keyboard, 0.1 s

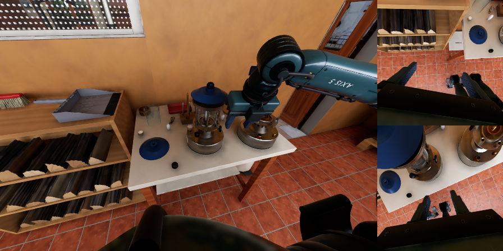R 155 254 309, -2 95 30, 100 1 3, 50. L -437 199 110, 1 91 42, 100 0 -3, 110. Base. Camera 490, 0 64 77, 100 0 0

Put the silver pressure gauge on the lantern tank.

R> a22 f8 s2 i1 q2
